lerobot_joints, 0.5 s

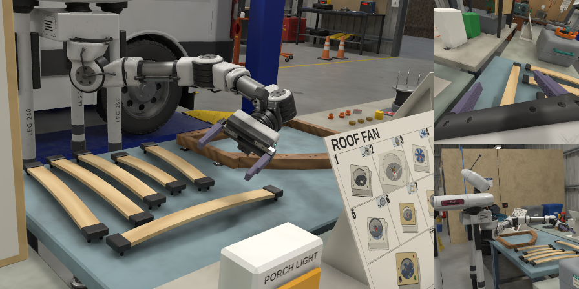R joints -46 96 96 65 13 61 60, 906 -59 144, 18 -92 -35, -89 -30 35, 110. Torso joints 541. Base. Camera 1579 -725 479, -69 65 -31, 67 74 6
{"j1.pos": -45.7, "j2.pos": 96.2, "j3.pos": 96.5, "j4.pos": 65.5, "j5.pos": 13.0, "j6.pos": 60.7, "j7.pos": 60.1, "grip.pos": 100, "t1.pos": 541.2, "forward.pos": 0.0, "left.pos": 0.0, "turn_left.pos": 0.0}

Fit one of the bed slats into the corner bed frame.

{"j1.pos": -39.2, "j2.pos": 99.7, "j3.pos": 98.5, "j4.pos": 59.0, "j5.pos": 22.2, "j6.pos": 72.6, "j7.pos": 77.2, "grip.pos": 100, "t1.pos": 540.7, "forward.pos": -0.1, "left.pos": -0.1, "turn_left.pos": 0.0}
